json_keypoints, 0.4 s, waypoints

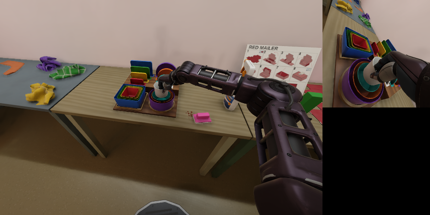R 630 -71 141, 17 9 -98, 83 53 19, 0, tips 13 33 105, 17 47 106, 4 42 104, -11 40 102, -24 45 91. Base. Head -6 45. Camera 132 -11 516, 70 -7 -71, -11 -99 0
{"arm": {"points": [609.8, -82.3, 258.8, 621.6, -76.7, 139.1, 638.2, -66.1, 142.9], "thumb": [13.0, 32.9, 104.5], "index": [17.0, 47.3, 105.9], "middle": [3.8, 42.2, 103.6], "ring": [-10.7, 40.3, 102.2], "little": [-23.5, 44.7, 91.4]}, "base": [0.0, 0.0, 0.000], "head": [-0.107, 0.785]}

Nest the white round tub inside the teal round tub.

{"arm": {"points": [622.1, -74.6, 218.0, 626.0, -75.8, 97.7, 642.7, -65.0, 99.8], "thumb": [10.4, 50.1, 97.5], "index": [16.6, 34.8, 101.1], "middle": [3.8, 41.3, 103.2], "ring": [-10.1, 37.7, 100.9], "little": [-23.4, 44.4, 91.9]}, "base": [0.2, 0.0, 0.000]}
